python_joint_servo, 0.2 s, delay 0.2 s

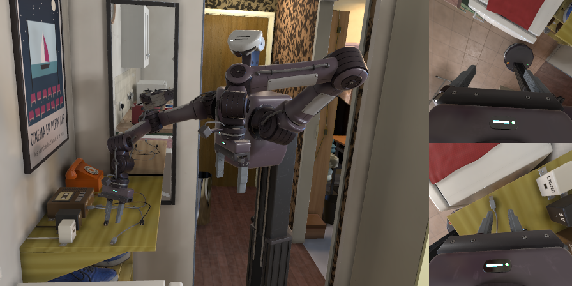R joints 66 38 -80 91 -67 -22 87, 540 -113 82, 24 17 -96, 73 -69 6, 34. L joints 17 134 0 131 -73 44 131, 318 358 375, 0 0 -100, 0 -100 0, 110. Torso joints 939. Base. Camera 797 1174 732, -45 -86 -26, -89 45 5
right.servo_j([1.156, 0.661, -1.404, 1.582, -1.161, -0.389, 1.514])
right.gripper.move(0.034)
left.servo_j([0.305, 2.342, -0.001, 2.286, -1.273, 0.775, 2.281])
left.gripper.move(0.110)
torso.move(0.939)
base.move(0.000, 0.000, 0.000)

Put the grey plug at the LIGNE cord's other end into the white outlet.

right.servo_j([1.158, 0.567, -1.431, 1.477, -1.168, -0.337, 1.389])
left.servo_j([0.308, 2.342, -0.001, 2.287, -1.274, 0.775, 2.281])
